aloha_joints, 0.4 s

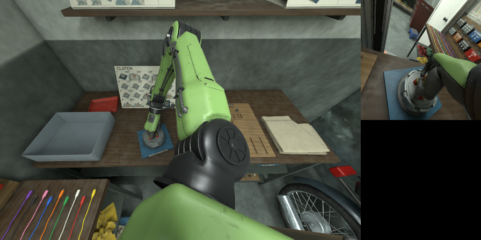R joints -62 122 98 37 41, 355 -342 93, 0 0 -100, -1 100 0, 5, tips 18 33 105, 18 60 108, 7 45 69, -11 42 62. Torso joints 791. Base. Head -66 52. Camera 80 -69 690, 25 -56 -79, -91 -41 0
[-1.083, 2.130, 1.717, 0.648, 0.722, 0.05, 0.018, 0.033, 0.105, 0.018, 0.060, 0.108, 0.007, 0.045, 0.069, -0.011, 0.042, 0.062, 0.791, 0.000, 0.000, 0.000, -1.153, 0.909]

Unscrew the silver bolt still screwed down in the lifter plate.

[-1.082, 2.130, 1.717, 0.647, 0.722, 0.00, 0.018, 0.041, 0.103, 0.020, 0.049, 0.105, 0.007, 0.045, 0.068, -0.011, 0.042, 0.062, 0.791, 0.000, 0.000, 0.000, -1.152, 0.909]
